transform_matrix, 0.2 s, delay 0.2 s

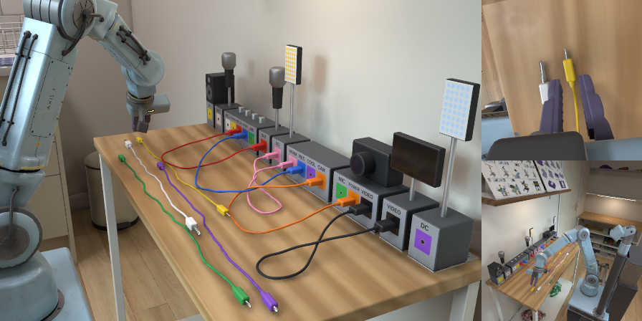R 406 348 851, -1 49 -87, 100 3 0, 18. Base. Camera 90 -912 1211, 42 84 -34, 90 -44 -1
matrix: -0.025 1.000 -0.009 0.406 0.869 0.026 0.494 0.348 0.494 0.004 -0.870 0.851; gripper: 0.018
base: 0.000 0.000 0.000

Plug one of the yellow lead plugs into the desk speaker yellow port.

matrix: -0.037 0.999 -0.022 0.407 0.865 0.043 0.500 0.358 0.501 0.000 -0.866 0.819
